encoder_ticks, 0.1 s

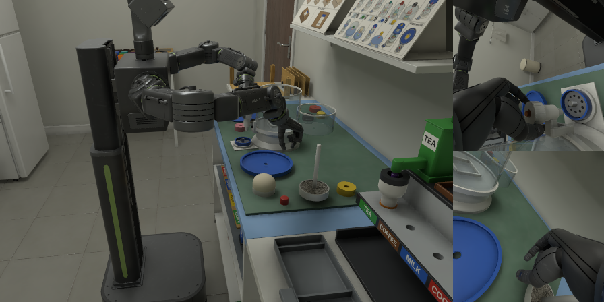R joints 119 70 -122 119 74 -49 38, 502 -257 130, 0 0 -100, 95 32 0, 9, tips 13 24 105, 13 55 105, 6 36 62, -8 34 55, -18 34 49. L joints 96 45 -94 116 122 -52 -84, 420 26 146, 34 -32 -89, 69 72 1, 24, tips 13 -15 105, 12 -63 105, 5 -38 52, -8 -35 47, -18 -35 43. Torso joints 640. Base. Camera 173 -1239 603, 12 89 -43, 99 -13 -1
3399,2839,661,3407,2891,1485,2476,9,13,24,105,13,55,105,6,36,62,-8,34,55,-18,34,49,3135,2564,973,3362,3431,1461,1094,24,13,-15,105,12,-63,105,5,-38,52,-8,-35,47,-18,-35,43,640,0,0,2048

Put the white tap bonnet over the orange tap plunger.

3400,2839,662,3406,2893,1485,2475,9,13,23,105,13,55,105,6,36,63,-8,34,55,-18,34,49,3248,2585,856,3486,3162,1634,1548,27,13,-12,105,12,-66,105,5,-38,52,-8,-34,47,-18,-35,43,639,0,0,2048
